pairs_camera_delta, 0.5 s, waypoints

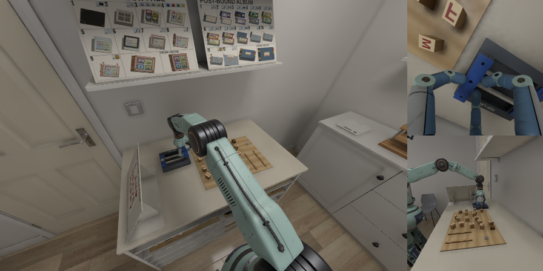R -130 110 902, 8 73 68, -92 31 -23, 27, tips 0 -26 134, 16 11 131, -16 11 131. Base. Camera 722, 0 -76 -65

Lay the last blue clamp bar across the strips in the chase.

position x=+0 y=+11 z=+8 rotation rx=+0.0 ry=+0.3 rz=-1.0 grip=-15 thumb thumb_x=+0 thumb_y=+4 thumb_z=-3 index index_x=-1 index_y=-2 index_z=-1 middle middle_x=+1 middle_y=-3 middle_z=-1 | base forward=+0 left=+0 turn_left=+0.0
